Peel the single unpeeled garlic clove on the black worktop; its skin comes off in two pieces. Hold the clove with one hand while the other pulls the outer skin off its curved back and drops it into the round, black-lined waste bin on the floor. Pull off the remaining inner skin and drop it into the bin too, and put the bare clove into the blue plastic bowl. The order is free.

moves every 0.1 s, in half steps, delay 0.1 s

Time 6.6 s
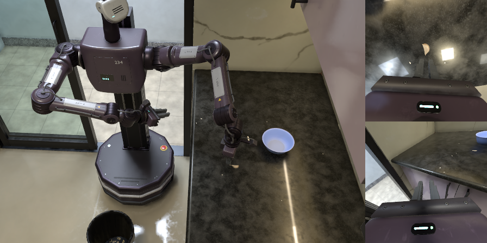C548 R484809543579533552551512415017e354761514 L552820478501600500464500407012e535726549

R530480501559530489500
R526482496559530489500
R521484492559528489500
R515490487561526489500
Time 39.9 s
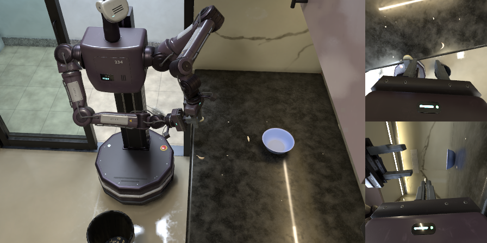C548 R522800524594472482527596495004e381814541 L518791512519598494470500405046e530706584

L504514547499486492500e498500528
L500508524
L499502510
hold
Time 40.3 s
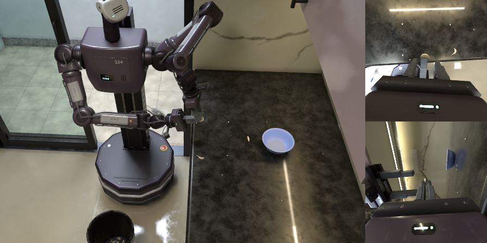C548 R523800524594472482527596495004e381814541 L519794523527596495481500402046e529706592

hold
L500508502
L504518502500502498500
L508526503
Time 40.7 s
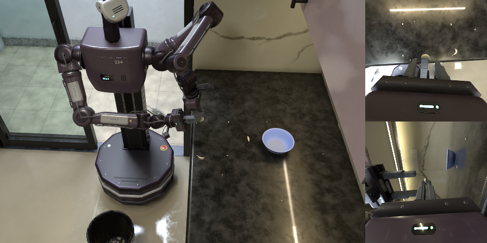C548 R522800524594472482527596495004e381814541 L520795523527596495481500402046e529707592

L508526501500504500500
L506522503
L502514502500502498497
L500504502
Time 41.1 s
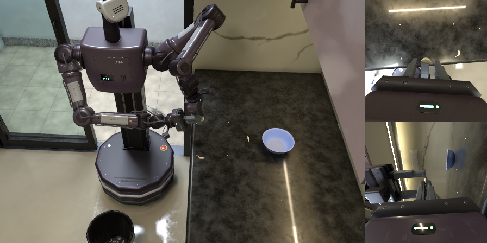C548 R523800524594472482527596495004e381814541 L522801523527596495479501402046e531708590

L498500502500500500500
L498498502500500500497
hold
L500498502500500500497
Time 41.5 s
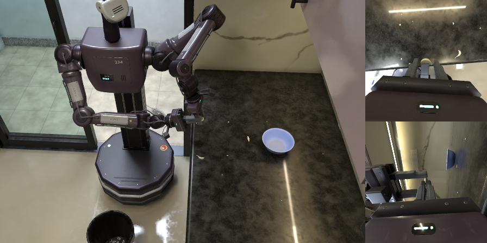C548 R522800524594472482527596495004e381814541 L522801523528596495479501402041e532709589

hold
L498498502500500500497
hold
L498498504500500500497
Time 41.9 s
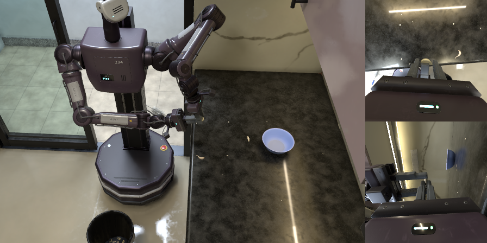C548 R523800524594472482527596495004e381814541 L522801523528596495479501402035e532709589

hold
L498498504500500500497
hold
L498498502500500500497
hold
L498498504500500500497
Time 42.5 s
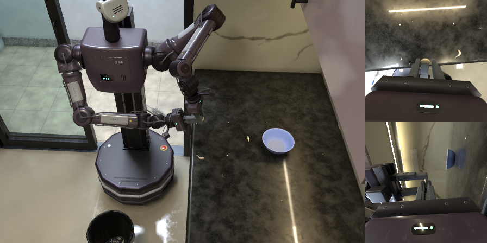C548 R523800524594472482527596495004e381814541 L522801523527596495479501402031e532709589

hold
L498498504
hold
hold
R498498500500500500514
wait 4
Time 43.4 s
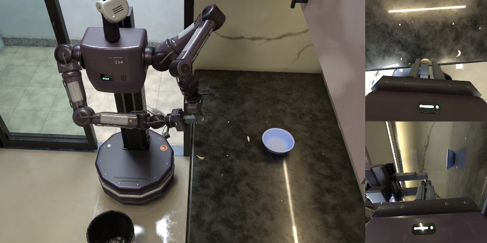C548 R522800524594472483527596495005e381814541 L522801523527596495479501402031e532709590

hold
hold
hold
R483502507
R457510510
